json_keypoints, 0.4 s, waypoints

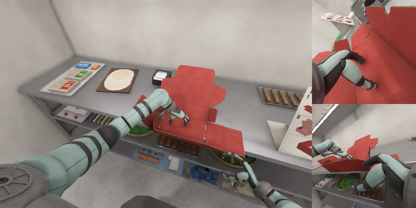R 376 -162 896, 9 94 -33, 98 -1 22, 58, tips 14 4 104, 18 75 105, 3 75 105. L 540 63 874, 6 0 -100, -17 99 -1, 68, tips 11 1 104, 17 -79 105, 3 -79 105. Base. Head 19 41. Camera 99 27 1442, 67 24 -70, 32 -95 -2
{"right": {"points": [365.7, -274.4, 935.9, 337.8, -161.2, 887.3, 414.3, -162.2, 904.5], "thumb": [14.1, 4.2, 103.6], "index": [17.9, 75.2, 105.3], "middle": [3.4, 75.2, 104.7]}, "left": {"points": [532.2, 62.4, 993.6, 532.2, 106.1, 873.5, 546.9, 19.3, 874.1], "thumb": [11.4, 1.5, 104.0], "index": [17.2, -79.5, 104.8], "middle": [3.2, -79.0, 104.6]}, "base": [0.0, 0.0, 0.000], "head": [0.331, 0.719]}

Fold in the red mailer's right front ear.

{"right": {"points": [410.2, -248.8, 935.7, 381.6, -135.7, 887.3, 458.5, -136.4, 904.5], "thumb": [14.2, 4.2, 103.6], "index": [18.0, 74.8, 105.3], "middle": [3.4, 75.5, 105.7]}, "left": {"points": [533.6, 63.4, 983.8, 532.3, 106.2, 863.9, 546.8, 22.2, 864.0], "thumb": [12.9, -2.0, 104.3], "index": [17.6, -77.5, 105.4], "middle": [3.6, -78.7, 105.9]}, "base": [-0.3, 0.0, 0.000], "head": [0.328, 0.720]}
